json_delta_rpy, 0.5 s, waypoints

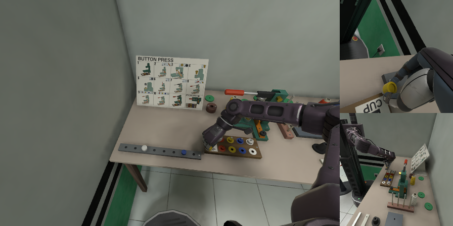R 385 -225 63, -1 0 -100, -41 91 1, 7, tips 13 25 104, 13 52 106, 6 37 56, -8 34 50, -18 34 45. Base. Camera 129 -14 602, 66 -9 -75, -14 -99 0

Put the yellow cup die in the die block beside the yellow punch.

{"arm": {"position": {"x": -3.8, "y": -98.4, "z": 0.0}, "rotation": {"roll": -0.1, "pitch": 0.0, "yaw": -8.2}, "grip": 0.00, "thumb": {"thumb_x": 0.0, "thumb_y": 6.0, "thumb_z": -1.0}, "index": {"index_x": 0.8, "index_y": -5.3, "index_z": -1.3}, "middle": {"middle_x": 0.0, "middle_y": 0.0, "middle_z": -0.1}, "ring": {"ring_x": -0.2, "ring_y": -0.7, "ring_z": 0.7}, "little": {"little_x": 0.4, "little_y": 0.1, "little_z": 0.0}}}
